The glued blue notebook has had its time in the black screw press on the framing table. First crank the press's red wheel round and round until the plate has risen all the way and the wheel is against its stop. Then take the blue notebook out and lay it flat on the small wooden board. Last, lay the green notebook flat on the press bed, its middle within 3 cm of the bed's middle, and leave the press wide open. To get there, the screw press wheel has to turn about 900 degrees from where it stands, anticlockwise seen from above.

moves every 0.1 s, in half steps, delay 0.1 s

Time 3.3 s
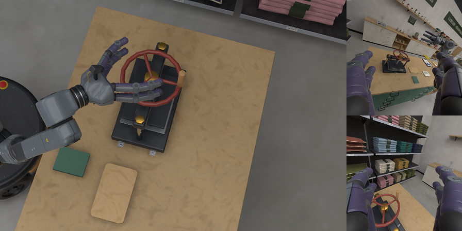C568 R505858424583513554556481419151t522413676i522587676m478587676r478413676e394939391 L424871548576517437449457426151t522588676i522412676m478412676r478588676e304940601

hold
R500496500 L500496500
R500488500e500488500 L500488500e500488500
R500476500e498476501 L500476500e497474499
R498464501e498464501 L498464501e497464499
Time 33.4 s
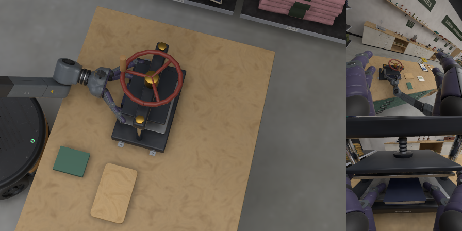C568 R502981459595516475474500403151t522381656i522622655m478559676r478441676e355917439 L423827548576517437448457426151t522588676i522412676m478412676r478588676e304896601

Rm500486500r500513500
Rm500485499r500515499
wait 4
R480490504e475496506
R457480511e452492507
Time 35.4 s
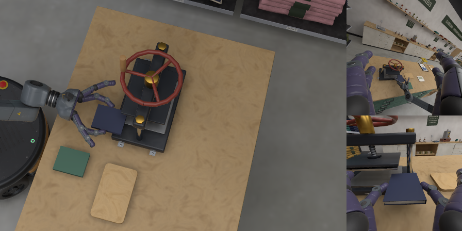C568 R477975432596514475475500403151t522381656i522622655m478552676r478448676e332906416 L424827548576517437448457426151t522588676i522412676m478412676r478588676e304896601

R508502397497502499500
R508502397
R509502399
R509502399500500500500
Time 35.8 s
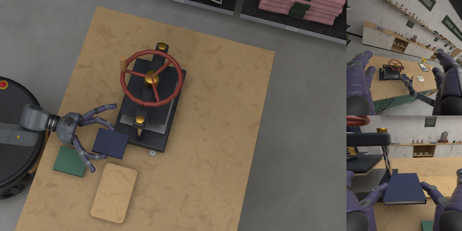C568 R479975410596513475474500403151t522381656i522622655m478552676r478448676e334902403 L424827548576517437448457426151t522588676i522412676m478412676r478588676e304896601

R509500399
R507502400
R507502401499500498500
R508502410e525480465
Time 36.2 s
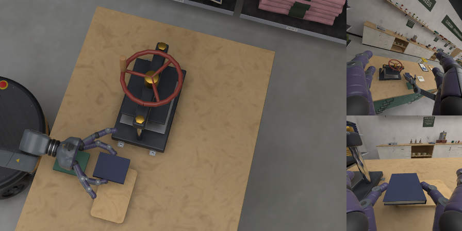C568 R480976387596513475475500403151t522381656i522622655m478552676r478448676e339896391 L424827548576517437448457426151t522588676i522412676m478412676r478588676e304896601

R505500429
R504500453
R501500477
hold
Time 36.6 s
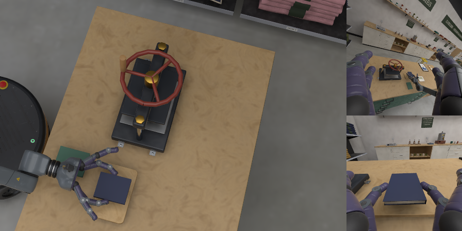C568 R482976371596512475475500403151t522381656i522622655m478552676r478448676e344892384 L424827548576517437449457426151t522588676i522412676m478412676r478588676e304896601

hold
hold
R500516500
R500532500
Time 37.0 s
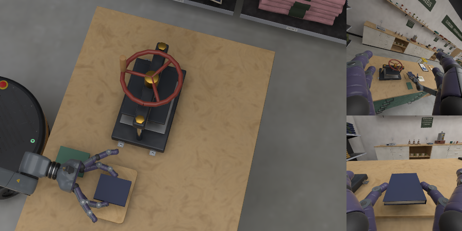C568 R482976371596512475475500403151t522381656i522622655m478552676r478448676e344892384 L424827548576517437449457426151t522588676i522412676m478412676r478588676e304896601

R500538500
R500536500
R501530502
R500520500
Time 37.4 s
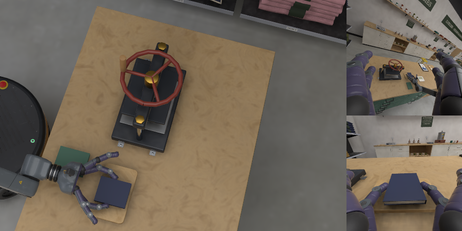C568 R482984370596512475475500403151t522381656i522622655m478552676r478448676e349895386 L424827548576517437449457426151t522588676i522412676m478412676r478588676e304896601

R500510500
hold
hold
Rt500509508m500511500r500489500
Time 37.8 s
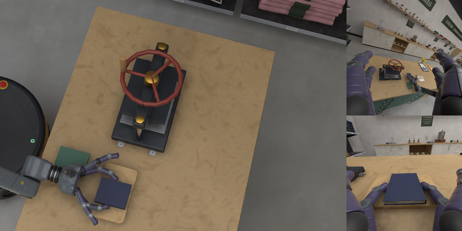C568 R482987370596512475475500403151t522381656i522622655m478552676r478448676e351897387 L424827548576517437449457426151t522588676i522412676m478412676r478588676e304896601

Rt499500500m500515499r500485499
Rt500498498m500515499r500485499
Rm500511499r500489499
Rm500502500r500498500
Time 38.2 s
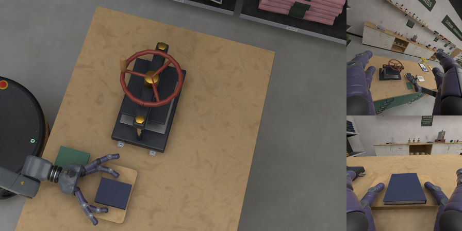C568 R482987370596512475475500403151t522381657i522622655m478566676r478434675e351896387 L424827548576517437449457426151t522588676i522412676m478412676r478588676e304896601

Rm500498501r500502501
Rm500496500
Rm500497500r500503500
Rr500502500
hold
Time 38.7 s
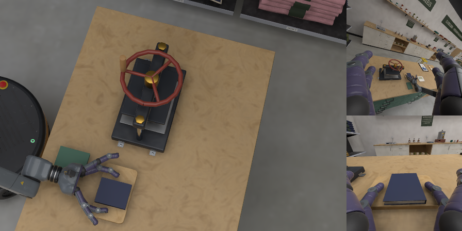C568 R482987370596512475475500403151t522380655i522622655m478564676r478436676e351896387 L424827548576517437449457426151t522588676i522412676m478412676r478588676e304896601

hold
R487482504
R471464509
R451458517
R436462530500500500500
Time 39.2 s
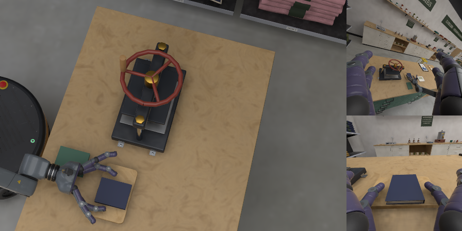C568 R479983371596513475474500403151t522380656i522622655m478564676r478436676e346894386 L424827548576517437449457426151t522588676i522412676m478412676r478588676e304896601

R428478543501500502500
R425498555501500502500
R422508560501500502500
R422508558501500502500e444490528
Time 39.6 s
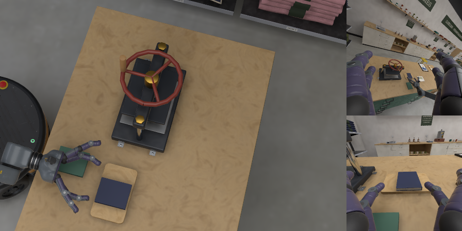C568 R464978380596515474474500403151t522380656i522622655m478564676r478436676e332889387 L423827548576517437448457426151t522588676i522412676m478412676r478588676e304896601

R421508556501500502500
R422508558501500502500
R425506557501500502500
R430506551
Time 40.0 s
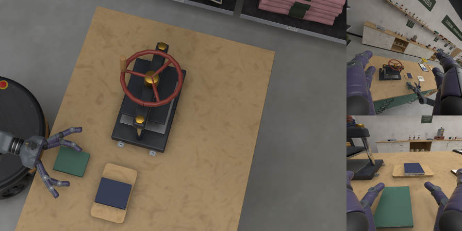C568 R446980393595517474474500404151t522380656i522622655m478564676r478436676e320886393 L424827548576517437448457426151t522588676i522412676m478412676r478588676e304896601

R447506539501498502500
R464504526
R485502511
R495502504
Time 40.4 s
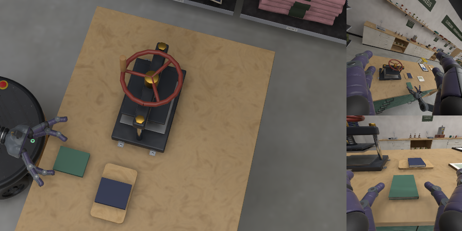C568 R434981402595519475474500403151t522380656i522622655m478564676r478436676e313883396 L424827548576517437448457426151t522588676i522412676m478412676r478588676e304896601

hold
hold
R510510497
R520522496
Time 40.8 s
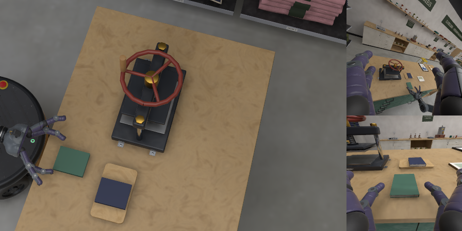C568 R434982402595519475474500403151t522380656i522622655m478564676r478436676e313883396 L424827548576517437449457426151t522588676i522412676m478412676r478588676e304896601

R524530495
R522532495500498500500
R516528497
R510522497
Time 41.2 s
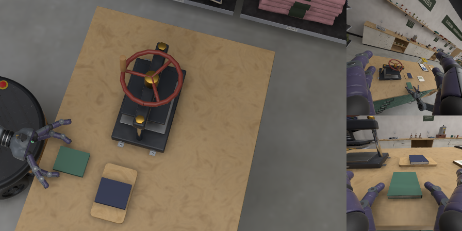C568 R439988401595518476475500403151t522380656i522622655m478564676r478436676e318888396 L424827548576517437449457426151t522588676i522412676m478412676r478588676e304896601

R503512497
R502504499
hold
hold
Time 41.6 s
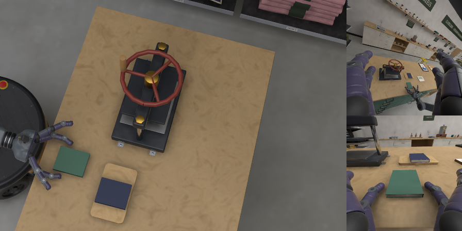C568 R440991401595519476475500403151t522380656i522622655m478564676r478436676e321890397 L424827548576517437449457426151t522588676i522412676m478412676r478588676e304896601

Rm500488500r500510500
Rm500485501r500515501
Rm500485500r500515500
Rm500486500r500515500
Rm500485499r500515499
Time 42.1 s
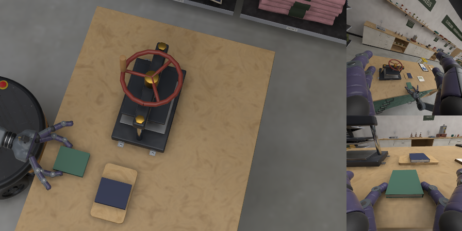C568 R440991401595519476475500403151t522380656i522622655m478553676r478447676e321890397 L424827548576517437449457426151t522588676i522412676m478412676r478588676e304896601

hold
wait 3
R500478500
R501456504
R508444519
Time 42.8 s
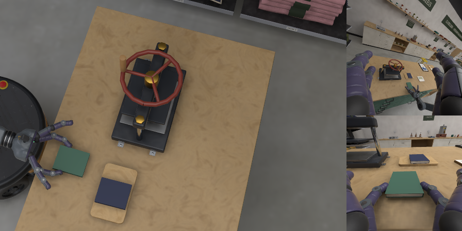C568 R440987401595519476475500403151t522380656i522622655m478552676r478448676e320889396 L424827548576517437449457426151t522588676i522412676m478412676r478588676e304896601

R516446539499500498500
R526464563499500496500
R536486581499500496500e500536548
R540496590500500494500
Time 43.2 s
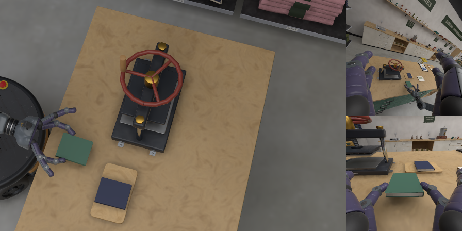C568 R444978412595518476475499403151t522380656i522622655m478552676r478448676e315887399 L423827548576517437448457426151t522588676i522412676m478412676r478588676e304896601

R540498590
R540498588499500496500
R539498591499500496500
R539496591499500496500
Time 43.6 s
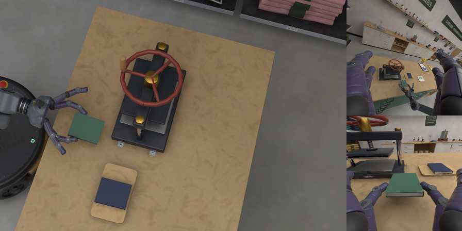C568 R453978431596514475475500403151t522380656i522622655m478552676r478448676e318897411 L424827548576517437449457426151t522588676i522412676m478412676r478588676e304896601

R539498591499500496500
R540498590501500496500
R539498586501498496500
R537498585499498496500
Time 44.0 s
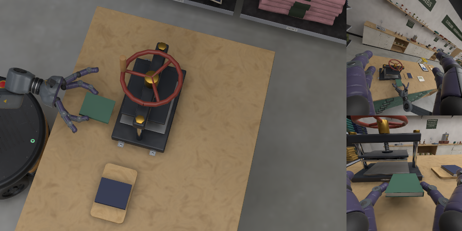C568 R462977451596511474474500403151t522380656i522622655m478552676r478448676e325905423 L424827548576517437449457426151t522588676i522412676m478412676r478588676e304896601

R533498580
R527496561499500498500
R517498541e514510533
R508500520
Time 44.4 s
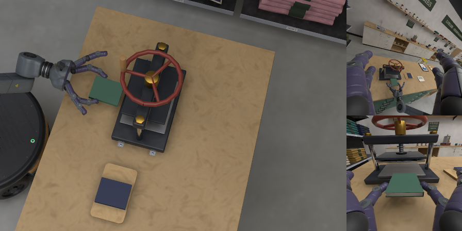C568 R469977466596509474474499403151t522380656i522622655m478552676r478448676e332911434 L424827548576517437449457426151t522588676i522412676m478412676r478588676e304896601

hold
hold
hold
R521500494
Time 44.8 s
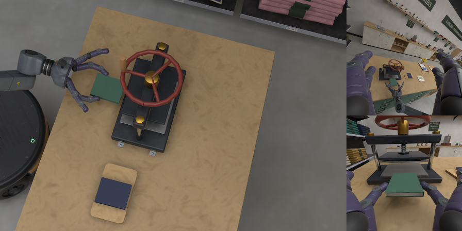C568 R470977468596509475475500403151t522380656i522622655m478552676r478448676e333911436 L424827548576517437448457426151t522588676i522412676m478412676r478588676e304896601

R546500488
R568500483
R580502480
R583506478
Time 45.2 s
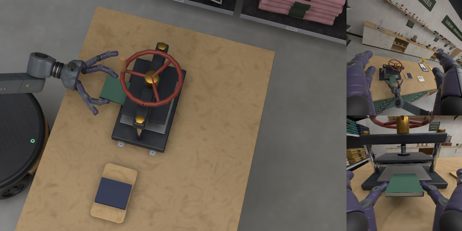C568 R481977465596508475475500403151t522380656i522622655m478552676r478448676e339913436 L424827548576517437449457426151t522588676i522412676m478412676r478588676e304896601

R580512480
R568512483
R558510484
R546508488
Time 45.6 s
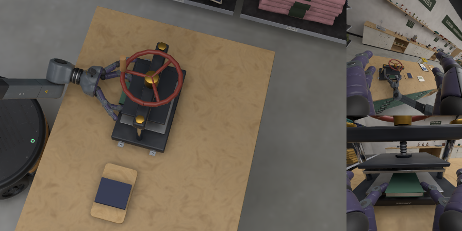C568 R497980461596508475474500403151t522380656i522622655m478552676r478448676e353917436 L424827548576517437449457426151t522588676i522412676m478412676r478588676e304896601

R535506491
R519504494
R506500498
hold
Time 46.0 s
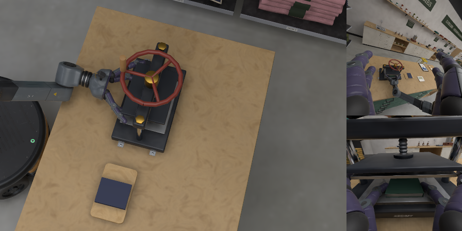C568 R504981459596508475475500403151t522380656i522622655m478552676r478448676e360917436 L424827548576517437449457426151t522588676i522412676m478412676r478588676e304896601

hold
Rm500511500r500490500
Rm500515499r500485499
Rm500515499r500485499
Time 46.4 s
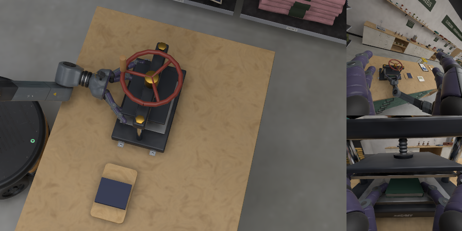C568 R504981459596509475475500403151t522380656i522622655m478555677r478445677e360917436 L424827548576517437449457426151t522588676i522412676m478412676r478588676e304896601

Rm500511499r500490499
Rm500502500r500499500
Rm500498500r500502500
Rr500503500
hold
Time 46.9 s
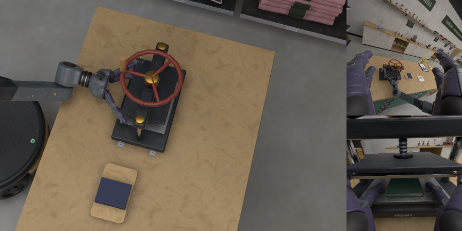C568 R504981459596509475475500403151t522380655i522622655m478566676r478434676e360917436 L424827548576517437449457426151t522588676i522412676m478412676r478588676e304896601

hold
R482498503m500499500
R463494509
R446490515
R438486517
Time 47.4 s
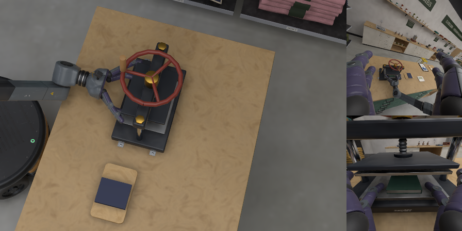C568 R500980460596509475475500403151t522380656i522622655m478565676r478435676e356917436 L424827548576517437449457426151t522588676i522412676m478412676r478588676e304896601

R430482517501500502500
R424478519e426482506
R426476519501500502500e429480507
R434478516501500502500
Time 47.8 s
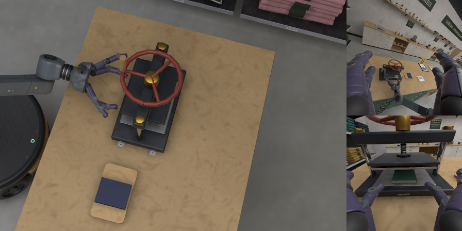C568 R485976464596511475475500403151t522380656i522622655m478565676r478435676e342914436 L424827548576517437448457426151t522588676i522412676m478412676r478588676e304896601

R450482513
R465490509
R484496503
hold
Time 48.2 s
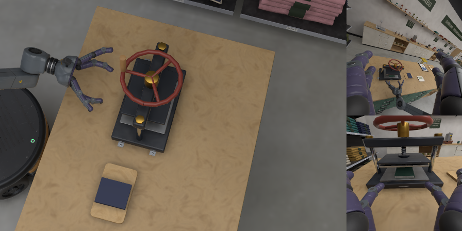C568 R473973467596512475475500403151t522380656i522622655m478565676r478435676e331910437 L423827548576516437448457426151t522588676i522412676m478412676r478588676e304896601

hold
hold
hold
hold
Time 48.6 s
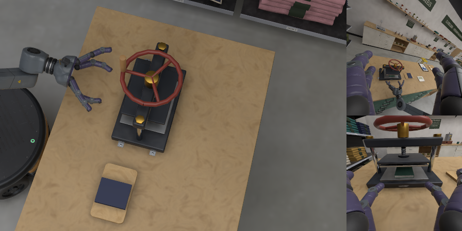C568 R473973467596512475475500403151t522380656i522622655m478565676r478435676e331910436 L424827548576517437449457426151t522588676i522412676m478412676r478588676e304896601

hold
hold
hold
hold
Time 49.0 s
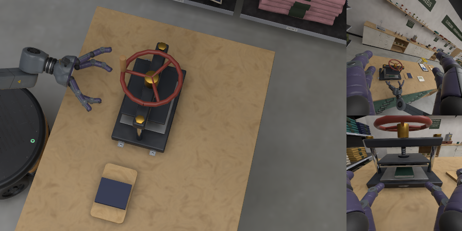C568 R472973467596512475475500403151t522380656i522622655m478565676r478435676e331910436 L424827548576517437448457426151t522588676i522412676m478412676r478588676e304896601

hold
hold
hold
hold
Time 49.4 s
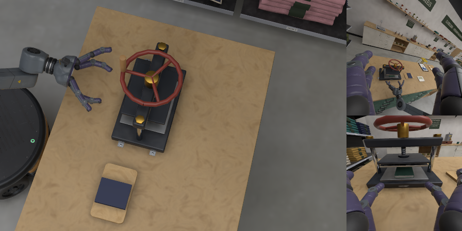C568 R472973467596512475475500403151t522380656i522622655m478565676r478435676e331910436 L424827548576517437448457426151t522588676i522412676m478412676r478588676e304896601

done
